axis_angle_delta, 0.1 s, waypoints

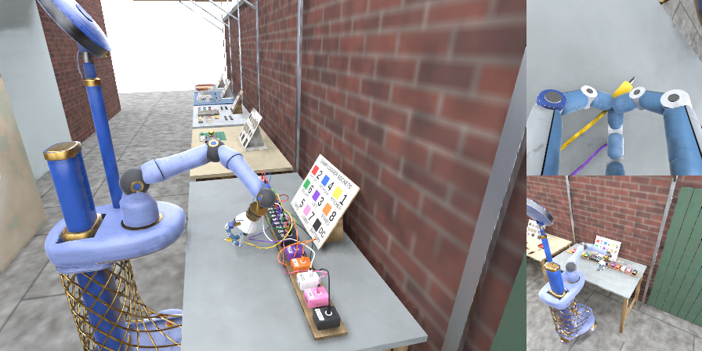R 418 -115 894, -50 27 -82, 2 96 29, 2, tips 0 -10 132, 6 3 129, -7 6 132. Base. Camera 344 -1199 1618, 17 91 -38, 98 -19 -2

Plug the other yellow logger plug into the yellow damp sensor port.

position: 0.0 0.0 0.1; rotation: 0.58 0.81 0.01 0.1; gripper: 0.0; thumb: 0.0 0.8 -0.5; index: -0.5 -0.3 -0.3; middle: 1.1 -0.8 -0.9
base: 0.0 0.0 0.0
